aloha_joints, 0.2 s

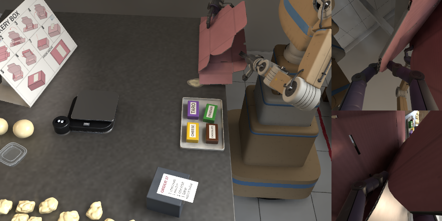R joints 43 56 -75 93 -22 22 53, 398 -171 46, 26 85 -46, 32 37 87, 0, tips 0 -4 145, 0 13 144. L joints 32 49 -94 120 5 -10 -100, 246 37 39, 27 -86 -43, 79 -6 61, 0, tips 0 7 145, 0 -8 147. Torso joints 495. Base. Camera 538 1418 1114, 3 -69 -72, -100 -5 2
[0.560, 0.863, -1.641, 2.089, 0.079, -0.182, -1.743, 0.00, 0.000, 0.007, 0.145, 0.000, -0.008, 0.147, 0.747, 0.977, -1.309, 1.628, -0.376, 0.378, 0.933, 0.00, 0.000, -0.004, 0.145, 0.000, 0.013, 0.144, 0.495, 0.000, 0.000, 0.000]

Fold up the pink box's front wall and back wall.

[0.561, 0.857, -1.638, 2.086, 0.082, -0.184, -1.741, 0.00, 0.000, -0.010, 0.136, 0.000, 0.024, 0.126, 0.751, 0.974, -1.313, 1.633, -0.385, 0.368, 0.928, 0.00, 0.000, 0.013, 0.135, 0.000, -0.013, 0.132, 0.495, 0.000, 0.000, 0.000]
